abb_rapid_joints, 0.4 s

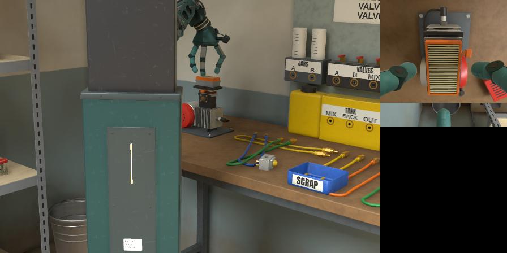R joints 14 31 79 -32 -86 -129, 557 -175 227, 0 1 -100, -36 93 0, 74, tips 0 -45 152, 40 23 153, -39 23 152. Torso joints 818. Base. Camera -1410 -169 505, 97 2 -24, 3 -100 1
MoveAbsJ [13.8,31.2,79.4,-31.7,-85.8,-129.3], vmax, fine, tool0;
g_MoveTo 73.6;
Set_thumb [0.0,-44.6,152.1];
Set_index [39.5,22.8,152.6];
Set_middle [-39.0,22.5,152.0];
Set_torso [818.3];
Set_base [0.0,0.0,0.0];

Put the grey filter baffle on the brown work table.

MoveAbsJ [13.7,30.5,75.7,-32.1,-81.9,-126.9], vmax, fine, tool0;
g_MoveTo 64.6;
Set_thumb [0.0,-39.6,152.1];
Set_index [35.5,19.8,152.6];
Set_middle [-35.0,20.5,152.0];
Set_base [0.3,0.0,0.0];
